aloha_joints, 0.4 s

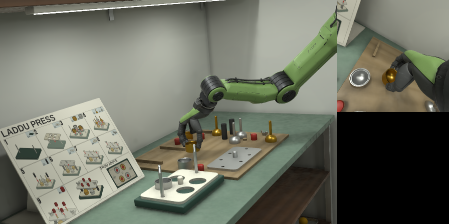R joints 22 38 79 -93 71, 502 -530 69, 0 0 -100, 12 -99 0, 43, tips 15 17 124, 24 75 125, 6 75 125, -10 40 59. Torso joints 779. Base. Camera 1487 695 521, -58 -79 -21, -79 61 -10
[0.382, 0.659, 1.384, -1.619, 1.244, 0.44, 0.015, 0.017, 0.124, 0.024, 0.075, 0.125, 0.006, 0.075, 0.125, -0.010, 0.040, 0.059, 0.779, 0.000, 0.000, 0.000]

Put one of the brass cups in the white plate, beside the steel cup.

[0.519, 0.622, 1.470, -1.699, 1.003, 0.29, 0.016, 0.035, 0.121, 0.023, 0.066, 0.124, 0.006, 0.066, 0.123, -0.010, 0.042, 0.056, 0.779, 0.000, 0.000, 0.000]
